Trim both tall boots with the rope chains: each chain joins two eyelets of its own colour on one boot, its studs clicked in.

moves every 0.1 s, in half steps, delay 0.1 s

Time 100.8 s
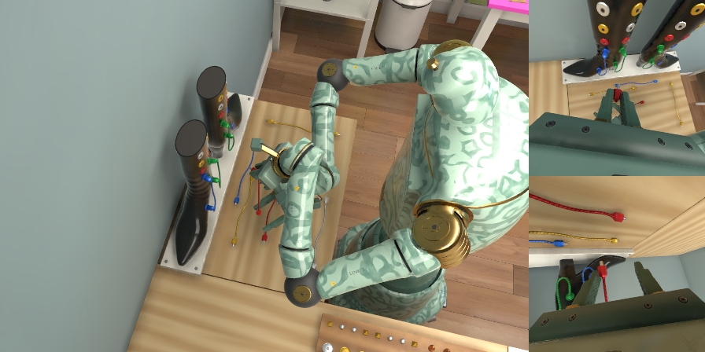C561 R502840404424558469537499407060e552784489 L499789415452582531555500583014e527787340

R500498500500500500460
R500498500500500500460
R502500500500500500478
hold
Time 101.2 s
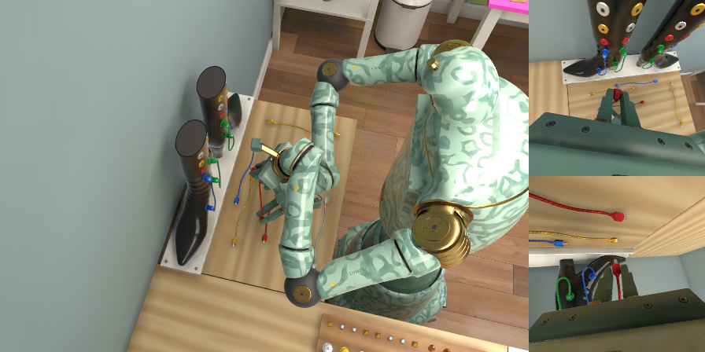C561 R502840404424558469537499407013e552784489 L499789415452582531555500583014e527787340

hold
hold
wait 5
R499494504493506496500 L498500500
R496486509480516489500 L492502498
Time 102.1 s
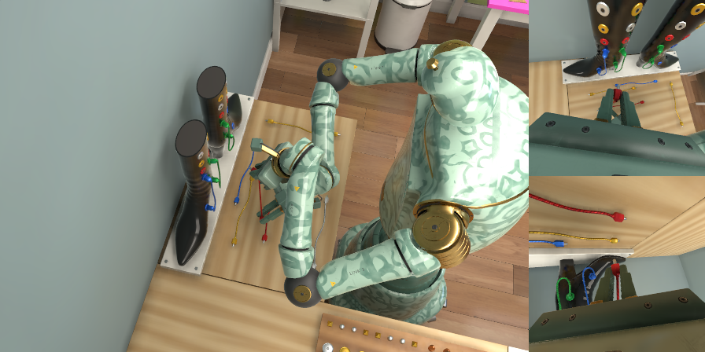C561 R502840404424558469537499407012e552784489 L499789415452582531555500583014e527787340

R493476521463528480500 L484506497
R491468533449540470500 L479508495
R490462537440550466500 L475510494e511524506
R488458538436556464500 L471510494
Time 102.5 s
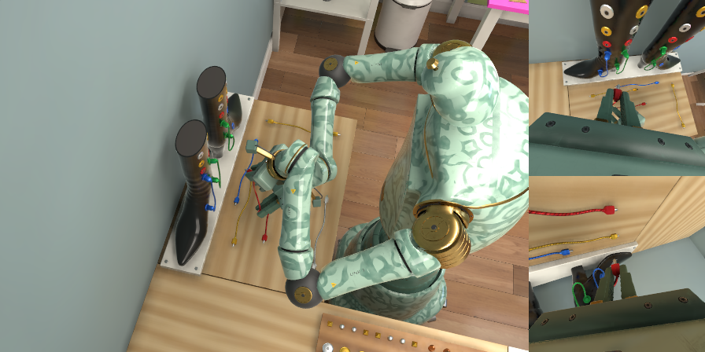C561 R500835408427561469516470406012e555786495 L495790414453582532555500583014e528789340

R487458540439558462500 L471512494
R489458541439560462500 L471512494
R489458541439564462500e514510521 L469510491502500502500
R489458539441564462500 L471510494
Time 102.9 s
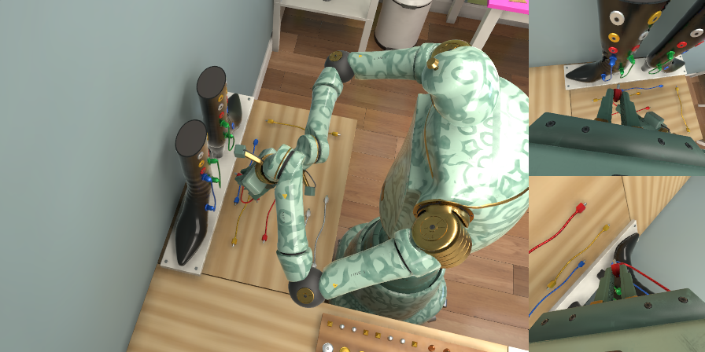C561 R498826417432567469464433435012e560790502 L489793413453582531555500583014e530794342

R490458537443564463500 L471512494
R490460537443566463500 L471510494
R490460537445568463500 L471510494
R490458537447570464500 L471510492
